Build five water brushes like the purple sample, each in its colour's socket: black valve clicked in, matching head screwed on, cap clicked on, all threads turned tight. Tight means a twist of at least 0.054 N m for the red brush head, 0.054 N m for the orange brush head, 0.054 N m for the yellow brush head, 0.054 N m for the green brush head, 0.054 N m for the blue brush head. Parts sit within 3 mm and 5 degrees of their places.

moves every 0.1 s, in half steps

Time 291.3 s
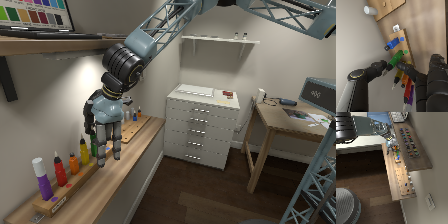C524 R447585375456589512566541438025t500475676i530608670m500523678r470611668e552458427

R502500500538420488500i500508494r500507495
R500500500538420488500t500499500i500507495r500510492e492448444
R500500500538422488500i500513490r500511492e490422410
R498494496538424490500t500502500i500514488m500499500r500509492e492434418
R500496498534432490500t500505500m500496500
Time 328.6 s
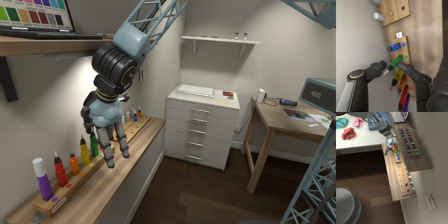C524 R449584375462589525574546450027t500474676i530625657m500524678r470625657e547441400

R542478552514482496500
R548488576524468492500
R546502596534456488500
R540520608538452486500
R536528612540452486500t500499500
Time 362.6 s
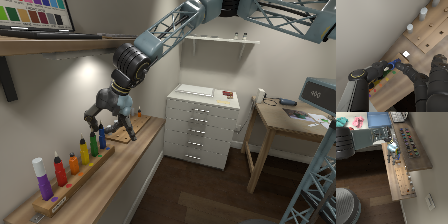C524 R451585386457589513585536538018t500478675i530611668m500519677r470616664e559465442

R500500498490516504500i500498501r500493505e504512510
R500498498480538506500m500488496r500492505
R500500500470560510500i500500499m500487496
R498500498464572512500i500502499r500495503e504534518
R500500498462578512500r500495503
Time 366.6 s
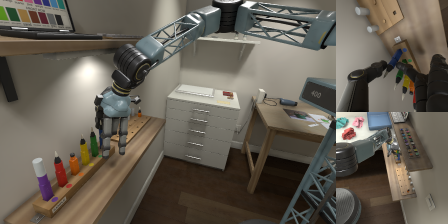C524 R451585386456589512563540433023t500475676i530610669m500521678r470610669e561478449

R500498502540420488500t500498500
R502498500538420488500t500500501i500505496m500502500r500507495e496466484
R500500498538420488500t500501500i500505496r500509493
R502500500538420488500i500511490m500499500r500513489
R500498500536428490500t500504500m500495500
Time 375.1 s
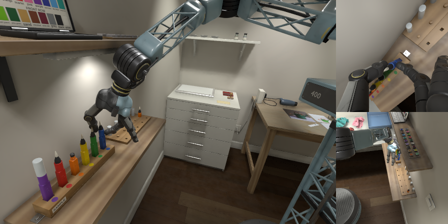C524 R451585386456589513588539529020t500477676i530619662m500521678r470624657e559466442

R502500502466566510500t500504498i500503498m500492497r500496503e506530520
R500500500462576512500t500508497i500498501m500486495r500493506
R500502498460580512500t500509496i500494505m500486494r500493506
R498502500462582512500t500510497i500492506m500485495r500492506e504538518
R500500500462580512500i500492506m500486495r500492506
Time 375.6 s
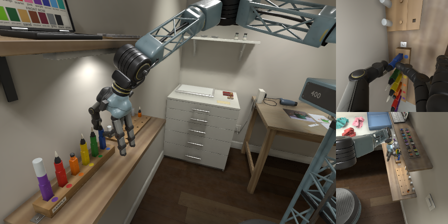C524 R451585386456589512579545458018t500478676i530616665m500519677r470617663e560474447

R500500500460580512500i500492506r500492506
R500500498460578512500t500508497m500489496
R498500500466570510500t500502499i500501500m500496499r500501499
R500502500474556508500t500499500i500504497m500501500r500505496e504534512
R500500500492518504500t500498500r500505496
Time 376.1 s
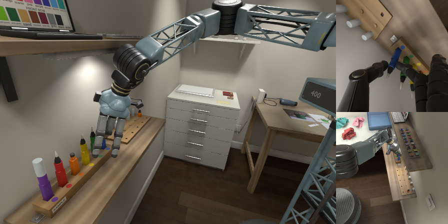C524 R451585386457589512532528410018t500478675i530610669m500519678r470612667e562483450

R500502500512476498500t500498500i500504497m500501500
R500500500530440492500t500498500i500504497m500501500
R500500498538424488500t500497500m500503500
R500498500540418488500t500497500i500504497
R500498500540418488500e496464484
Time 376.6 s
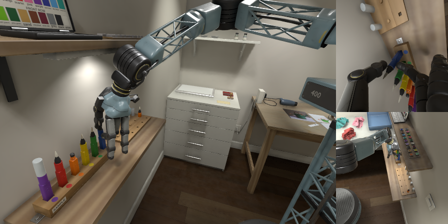C524 R451585386456589513570542442025t500475676i530612668m500522678r470615664e560476447

R500500500540418488500t500499500i500505496r500504497
R500500500540420488500i500505496m500501500r500507495
R500498500538420488500i500505496m500501500r500508494
R502498500536426490500t500503500i500512490m500497500r500506495e496474486
R500498500530436492500t500505500m500496500
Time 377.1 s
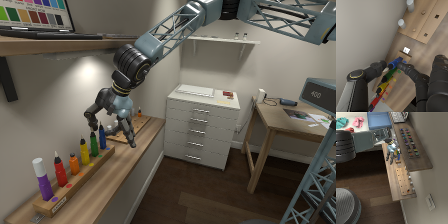C524 R451585386456589512589542516026t500474676i530616665m500523678r470624658e559467443

Ri500509492
R500500500496510500500t500505500m500496500
R500500500478548506500t500501499m500497499
R500500500466570510500t500504498i500499500m500491497r500499500
R500502500462578512500t500508497i500496503m500486495r500495504e508536522
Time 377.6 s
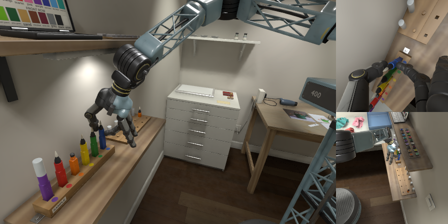C524 R451585386456589513590544502020t500477676i530620661m500520678r470622660e559468443

R500502500460580512500i500493505m500486495r500492506
R500500500460580512500t500509497i500494504m500486495r500493505
R500500500460580512500i500496503r500495503
R500500498462580512500t500509497r500499501e506538518
R498500498462578510500t500507498i500501499m500490497
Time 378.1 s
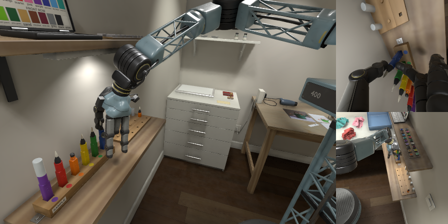C524 R451585386456589512566541437018t500478675i530607671m500519677r470606672e561478448

R498500500466570510500t500502499m500497499r500503498
R500502502474552508500t500499500m500501500
R500500500494512502500t500498500i500503498m500501500
R500500500514470496500t500498500m500501500
R500500500530438492500t500498500m500501500e494474488
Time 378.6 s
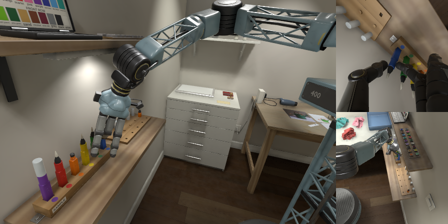C524 R451585386457589512539530413021t500476676i530604673m500520678r470606672e561481450

R502500500538424490500t500497500m500503500
R500500500540418488500
R500500500540418488500
R500498500540420490500i500509494r500509494
R502498500540420490500i500511492m500501500r500507495e496468484
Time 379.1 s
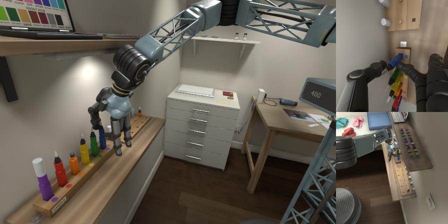C524 R451585386456589512582545464026t500474676i530606672m500523678r470606672e560472445

R500498500540420488500i500515488r500513491
R500500500536426488500t500503500i500514488m500497500r500515488
R500498500530438490500t500504500m500496500
R502500500514470496500t500504500
R500498500494514502500t500504500m500496500
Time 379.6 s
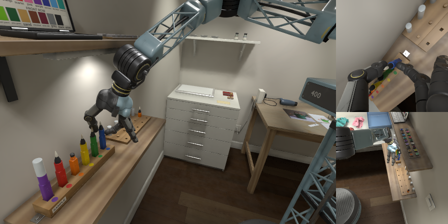C524 R451585386456589513586538533022t500476676i530618663m500521678r470624658e559465441

R500502500474550508500t500499500m500499500e504526516
R500502500464570510500t500503499i500505496m500494498r500499501
R500502502462578510500t500507498i500501499m500489496r500495504
R500500498462580512500t500510497i500496503m500486495r500491508e504536518
R498500498462580512500i500492506r500492507
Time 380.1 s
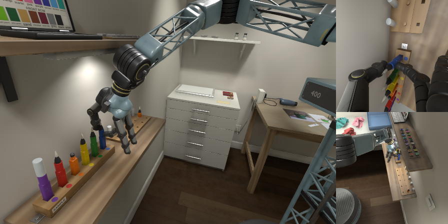C524 R451585386457589512586545478019t500477676i530619662m500519677r470621660e560472445

R500500500460580512500i500493505m500486495r500492506
R500500502460580512500t500509497i500496502r500492506
R500500498462578512500t500506498m500490497r500496503
R500500500466568510500t500502499i500504497m500498499r500505496e506540516
R500502500476550508500t500499500m500501500r500508494
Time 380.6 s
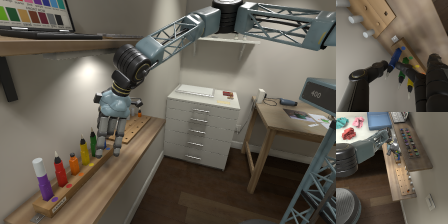C524 R451585386456589512539531413018t500478676i530604673m500519677r470610669e561481450

R500502502496508502500i500507495m500502500
R500500498516468496500t500498500
R500500498532436490500t500498500i500506496m500501500
R500500500538422488500t500497500m500503500
R500498502540418488500m500502500e494460482
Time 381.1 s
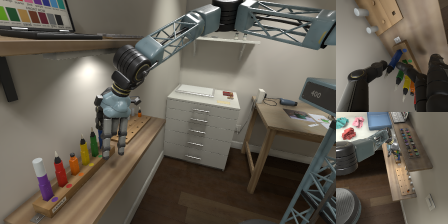C524 R451586386457589512562540432023t500475676i530607671m500521678r470614666e560477448

R500498500540418490500
R500498500540420490500i500508494m500501500r500506495e494468482
R500500500540420488500i500511492m500501500
R500500500538420488500i500515488r500510491
R500498500536428490500t500504500i500513489m500497500
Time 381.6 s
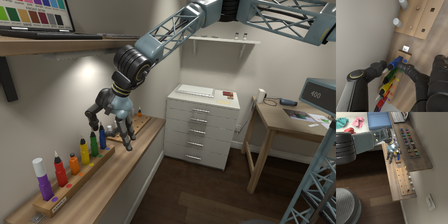C524 R451585386456589512590544505027t500474676i530616664m500523678r470617664e559468443

R500498498530438492500e496480488
R500500500520460494500t500504500m500496500
R502502502508482496500t500504500m500496500
Rt500501499i500503497m500498499
R500500500t500505498i500500499m500493497r500503497
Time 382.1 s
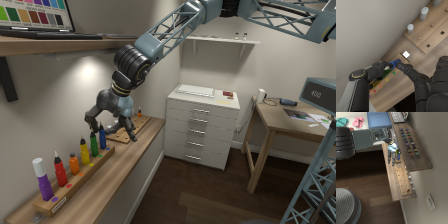C524 R451585386456589512585537538020t500477676i530622660m500520678r470619662e559465441

Rt500508497i500496503m500488495r500499501
Rt500509497i500493505m500487495r500495504
Ri500494505r500494505
R500498500500502500500i500496503r500493505
R500500500492518502500i500498501r500494504
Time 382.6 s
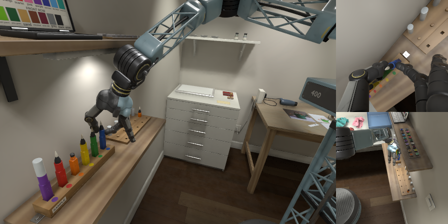C524 R451585386456589512585536537018t500479675i530610669m500519677r470612667e558465441

R498502500480538506500
R498502500470560510500
R498500502464572512500i500496503r500502498e504534518
R498502500462580512500i500494503m500488496
R498502498460580512500i500495503
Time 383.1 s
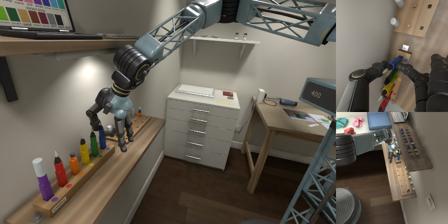C524 R451586386457589512587545482018t500478676i530606672m500519676r470603673e560471445

R498502500462580512500i500499500r500505497
R498502500462580512500i500497501e506542520
R500502500460580512500
R500502500462576512500t500505498i500498501m500493498r500501499
R500502500468566510500t500501500i500502499m500499500r500497502
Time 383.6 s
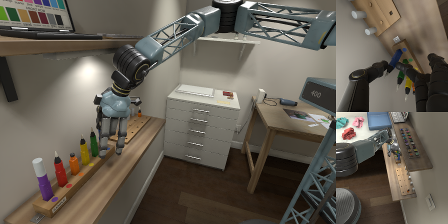C524 R451586386457589512547534418018t500478675i530600674m500519676r470607671e561481449

R498500500478544508500t500499500i500503499m500501500r500496502
R498500500494506502500
R500500502510470498500t500498500m500501500
R500498502520446496500t500498500m500501500e508482504
R500498500522436496500t500497500i500502498m500502500r500503498
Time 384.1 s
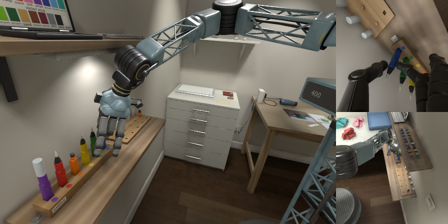C524 R450586386456589509547532418021t500476676i530604673m500521677r470603673e562481451

R500498502524432496500m500502500
R502498502524432498500i500504498r500504498
R502498502524432498500t500499500i500509494r500509494e510482506
R502498502522432498500t500499500i500513491m500501501r500513491
R500498504522434498500i500511492m500501501
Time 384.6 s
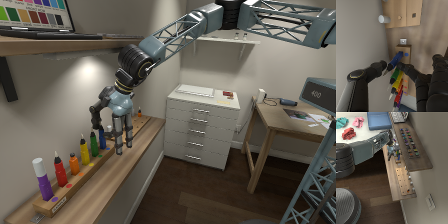C524 R450585386454589502581543460025t500474676i530610669m500523677r470610669e565476452

R500498502522438500500t500502500i500513490m500500501r500513489
R500498500520444502500t500504500m500496500
R500498500514458502500m500496500
R500500502508478500500t500504500m500496500
Rt500501500m500498500r500504496
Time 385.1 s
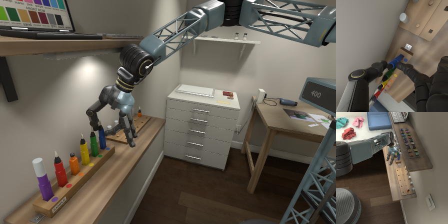C524 R450585387455589495589546508022t500476676i530623658m500522678r470620661e566472452

Rt500504498i500499500m500493497r500502498
Rt500507497i500495504m500488495r500498502
Rt500509497i500491507m500486495r500495504
Ri500492506r500493505
Ri500495504r500493505
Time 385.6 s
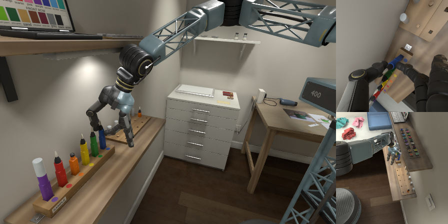C524 R450585387455589495589545509018t500478675i530611668m500520677r470615665e566473452

Ri500498501r500493505
Rt500512496i500501499m500481493r500493504e502508504
R500498498500504502500t500518492m500471487
R500498498500512502500t500519492i500497502r500496502
R500498496500520500500t500519492i500495503m500470486r500494503
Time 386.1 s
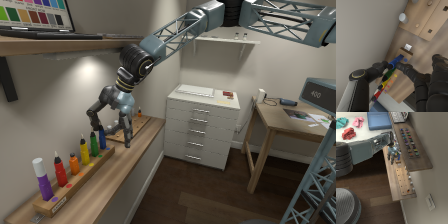C524 R451585387455589497589546506017t500479675i530609669m500519677r470605671e566473452

R500500496500528500500r500493504
R498500496500534502500i500497502r500493504
R498500498500534502500i500497502r500495502
R498500496500526502500
R498500498500518502500i500499500r500498501
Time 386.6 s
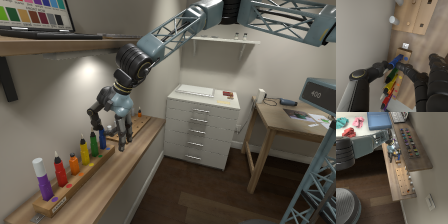C524 R451585386456589508588545484017t500479675i530603673m500519677r470596676e561471447

R498500500500512502500r500498501
R498500500500512502500
R496500498500512502500i500497501
R496500498500510502500
R496500500500506502500i500495502
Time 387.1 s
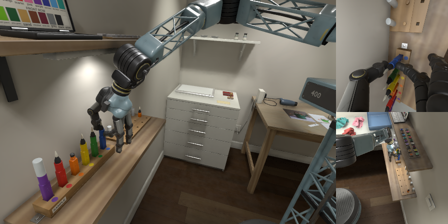C524 R451585386457589512586545476017t500480675i530600674m500519677r470595676e560471445

Ri500495502
hold
hold
R498500500500512502500
R496500498500522502500
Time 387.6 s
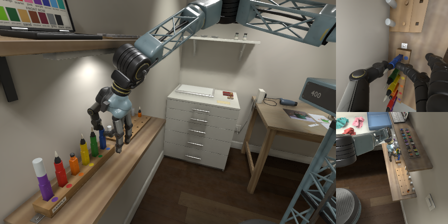C524 R451585386457589514585545473017t500480675i530596676m500519677r470595676e559471444

R496500498500530502500
R496498498500532502500e482506480
R496500500500534502500
R496500498500530502500
R496500500500520502500
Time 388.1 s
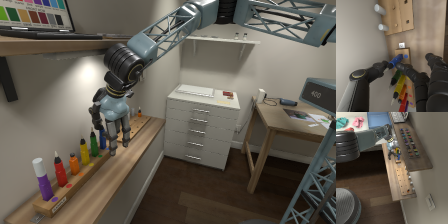C524 R451585385462589523577545454016t500480675i530595676m500519677r470595676e554472439

hold
hold
R500500500500500500500
hold
hold
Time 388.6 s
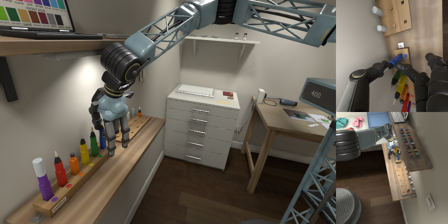C524 R451585385464590525575544450015t500480675i530595676m500518677r470595676e554472438

hold
R498500502t500515494m500475490
R498500504502500504500t500507498m500489497
Rt500499500m500499500
Rm500501500
hold
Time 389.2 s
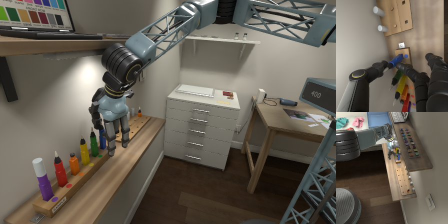C524 R450585386463589525574545450019t500478676i530595676m500520677r470595676e554472438

R500502500500502502500t500500499m500500499
Rt500498500m500501500
R500500500t500498499m500502500
hold
hold
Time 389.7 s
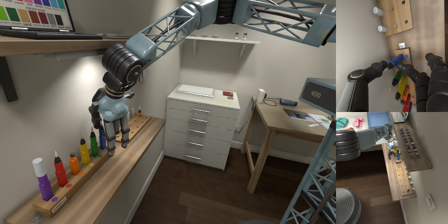C524 R450585386462589525573546450024t500476675i530595676m500522677r470595676e554472438

hold
Rt500499500i500507497r500507497
Rt500499501i500518490m500501501r500517491
Rt500498501i500520488r500520488
Ri500516489m500501501r500520486
Ri500513490m500501500
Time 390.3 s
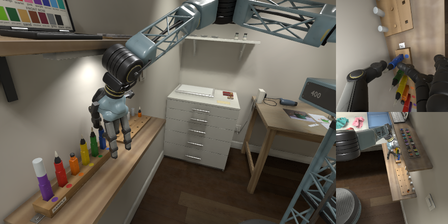C524 R450585386462589525573546450026t500474675i530614665m500524678r470614665e554472438

Ri500510493r500510492
hold
Ri500503497
R506498504i500502499
R516492512r500501499
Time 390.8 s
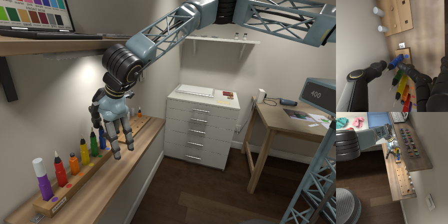C524 R451585386462589525574546450027t500474675i530624657m500524678r470624658e554472438

R526486526504496498500t500501500m500498500
R532486540508490498500t500507498i500495504m500488496r500496503
R534494558516478494500t500502500i500499500m500496499r500500499
R534506580528464490500t500499501i500501499m500502501r500501499
R532514596534454488500e532472524
